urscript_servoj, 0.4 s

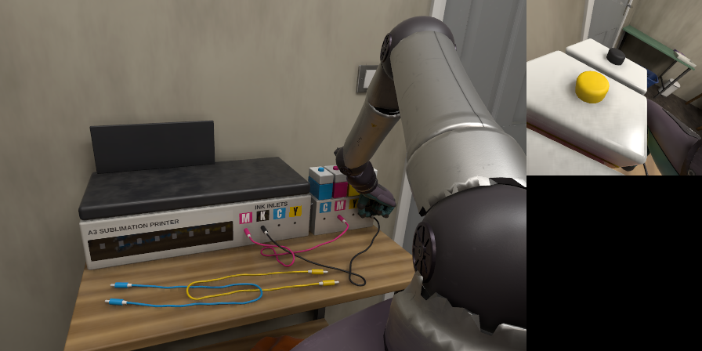R joints 36 65 8 70 111 -40 -55, 574 -419 841, 20 -5 -98, -20 -98 0, 0, tips 15 36 106, 19 56 109, 7 45 63, -10 42 56, -22 42 51. Torso joints 725. Base. Camera -62 277 1296, 82 -45 -35, -48 -88 2
servoj([0.6307, 1.1378, 0.1352, 1.2275, 1.9453, -0.6933, -0.9600])
rq_move(255)
set_thumb([0.015, 0.036, 0.106])
set_index([0.019, 0.056, 0.109])
set_middle([0.007, 0.045, 0.063])
set_ring([-0.010, 0.042, 0.056])
set_little([-0.022, 0.042, 0.051])
set_torso([0.725])
set_base([0.000, 0.000, 0.0000])

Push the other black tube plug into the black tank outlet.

servoj([0.6214, 1.1272, 0.1101, 1.2473, 1.9580, -0.6745, -0.9550])
set_thumb([0.015, 0.035, 0.106])
set_index([0.019, 0.057, 0.109])
set_ring([-0.010, 0.041, 0.056])
set_little([-0.021, 0.041, 0.051])
set_base([0.000, 0.000, 0.0012])
